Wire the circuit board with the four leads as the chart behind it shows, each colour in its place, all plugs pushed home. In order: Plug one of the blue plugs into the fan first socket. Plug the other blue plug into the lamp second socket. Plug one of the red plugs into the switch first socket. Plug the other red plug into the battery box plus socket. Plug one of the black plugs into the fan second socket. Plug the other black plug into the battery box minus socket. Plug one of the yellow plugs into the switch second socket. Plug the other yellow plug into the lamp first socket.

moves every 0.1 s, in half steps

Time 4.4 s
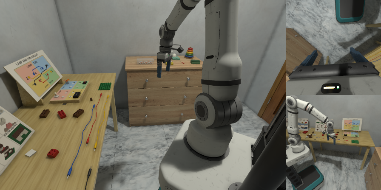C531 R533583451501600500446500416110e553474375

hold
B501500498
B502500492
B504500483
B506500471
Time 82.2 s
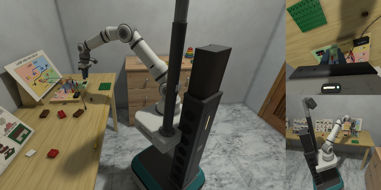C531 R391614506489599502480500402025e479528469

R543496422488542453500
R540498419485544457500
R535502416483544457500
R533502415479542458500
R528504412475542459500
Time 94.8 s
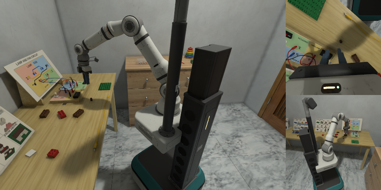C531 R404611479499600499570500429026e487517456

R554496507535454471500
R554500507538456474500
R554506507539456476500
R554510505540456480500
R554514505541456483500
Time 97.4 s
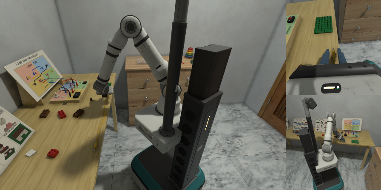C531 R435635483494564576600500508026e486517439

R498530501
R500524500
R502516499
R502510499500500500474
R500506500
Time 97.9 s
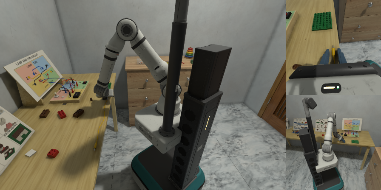C531 R435640483494564576600500508026e482520439

hold
hold
hold
hold
hold
hold
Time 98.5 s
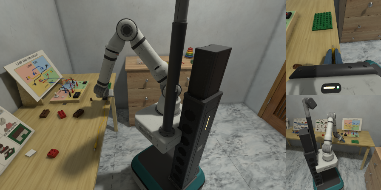C531 R435640483494564576600500508010e481520439

R499484502
R493466504
R475442508496504501500
R457432509492508500500
R434428516481518499500
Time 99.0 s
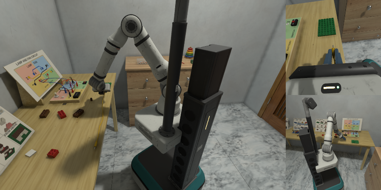C531 R429628485497567574600500504009e487516440

R421432522471528500500
R415438524461534503500
R419446522458538506500
R425448523457538509500
R428448524457538511500
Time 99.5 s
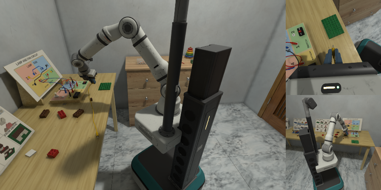C531 R410614490513588545596500473009e484519449

R432444525458538515500
R436440524459540517500
R439436527460540520500
R443434532461540522500
R446436537464540526500
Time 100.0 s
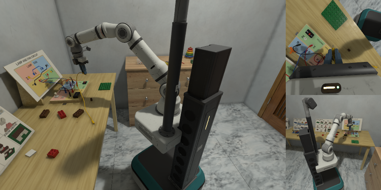C531 R394598497506599508581500442009e478526461

R451442544466540527500
R455460558467540531500
R457482572468540533500
R463512578471540536500
R468534574476540537500
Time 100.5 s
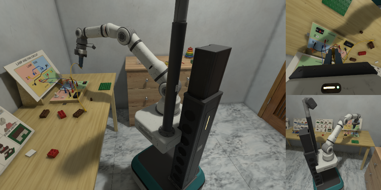C531 R383593513477596484557500418009e477532475

R475552568478540538500
R473562563481540539500
R465576557483540541500
R454582549486536538500
R450584534492528528500
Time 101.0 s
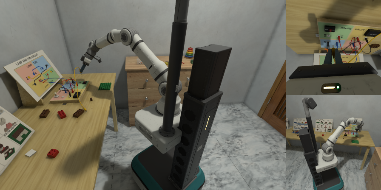C531 R374610528442580483528499404009e480535485

R448578516496518516500
R458566500500508508500
R472554496
R484538496
R493524496
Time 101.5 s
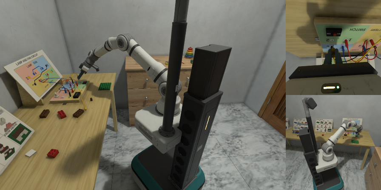C531 R366624529437577486522500403009e473544487

R495514497
hold
R499502498
hold
hold
hold
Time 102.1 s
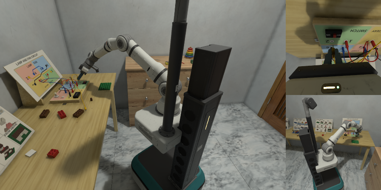C531 R366625528437577486522500403009e473545488

hold
R503510503
R504518505
R504520505
R501512502
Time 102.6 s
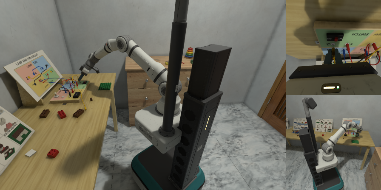C531 R366628529437577486523500403009e472546488

R500510500
R500510500
R500510500
R502510499
R502510499
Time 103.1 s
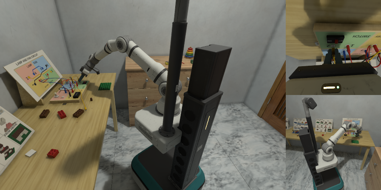C531 R366630529437576486523500403009e472547489

hold
hold
R502512499
R502514499
R502522499
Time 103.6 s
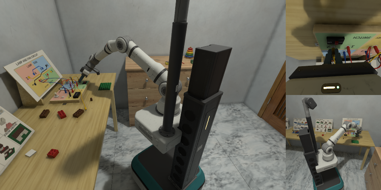C531 R366631529436576486523500403009e472547489

R502526499
R502528499
R501528498
hold
hold
R502514499
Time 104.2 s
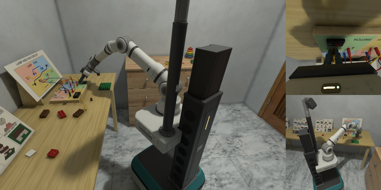C531 R366632529436575486522501403009e471548489

R502508499
R502504499
R502500499
hold
hold
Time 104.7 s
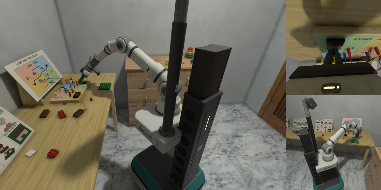C531 R366632529437576486522500403009e471548489

R502500499499500498516
hold
hold
hold
hold
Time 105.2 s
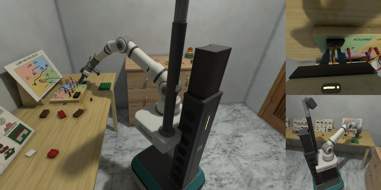C531 R366633529437577485522500403025e471548489

hold
R506490500
R518478503
R537460504
R555446502501502498500
